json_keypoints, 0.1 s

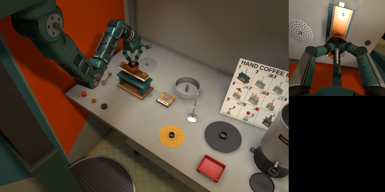R 509 91 954, 0 0 -100, -97 23 0, 11, tips 0 -14 153, 12 7 152, -11 7 152. Base. Camera -157 -611 1774, 48 45 -75, 67 -74 -2
{"arm": {"points": [508.8, 91.3, 1073.9, 523.5, 87.7, 953.8, 493.5, 94.9, 953.9], "thumb": [0.0, -14.4, 152.6], "index": [11.9, 6.9, 152.4], "middle": [-11.3, 6.5, 152.5]}, "base": [0.0, 0.0, 0.000]}

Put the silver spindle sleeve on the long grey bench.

{"arm": {"points": [508.9, 91.4, 1075.8, 518.3, 89.0, 955.7, 498.8, 93.6, 955.8], "thumb": [0.0, -6.5, 148.5], "index": [0.9, 0.3, 145.9], "middle": [-1.2, 0.7, 146.5]}}
